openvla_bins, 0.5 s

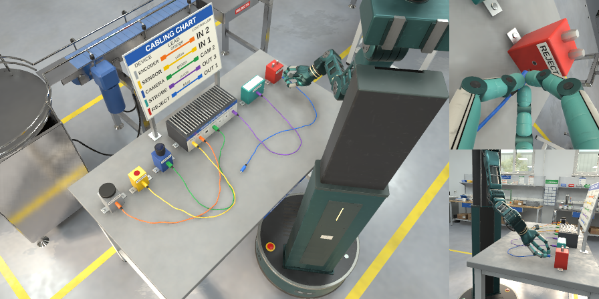R 291 -339 1771, -56 -9 82, 39 -91 16, 5, tips 0 -8 149, 9 5 153, -11 7 151. Base. Camera 1311, 0 -58 -82

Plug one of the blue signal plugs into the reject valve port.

122 124 132 131 123 127 28 128 128 128 128 128 128 128 128 128 128 128 128
